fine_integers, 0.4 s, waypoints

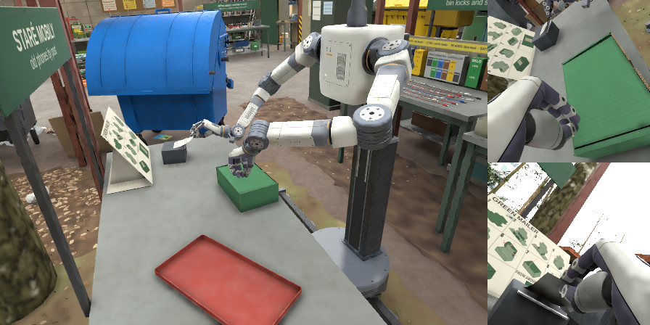R 629 -441 919, 87 -27 -41, 39 -12 91, 0, tips 15 43 123, 21 51 126, 5 52 125, -12 43 120, -27 49 109. L 567 92 943, 2 -7 -100, -20 98 -7, 0, tips 14 -43 123, 22 -52 125, 4 -50 125, -12 -51 122, -27 -53 109. Base. Camera 931 1050 1499, -31 -84 -45, -92 38 -6
62870,-44081,91870,16771,12456,8025,0,1526,4286,12251,2077,5146,12585,458,5239,12497,-1194,4312,11967,-2727,4865,10918,56655,9187,94305,-3105,31130,-1043,0,1447,-4272,12309,2208,-5169,12546,430,-4979,12531,-1229,-5091,12186,-2740,-5308,10922,0,0,0

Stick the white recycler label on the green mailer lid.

61685,-41918,99249,16637,12563,8182,56,1923,6978,10855,1917,3046,11547,479,4208,11967,-1118,4240,11967,-2732,4859,10917,56710,9199,94311,-3248,31129,-1039,0,1430,-4499,12281,2166,-4906,12498,438,-4918,12508,-1230,-5084,12187,-2745,-5328,10921,2,17,-1
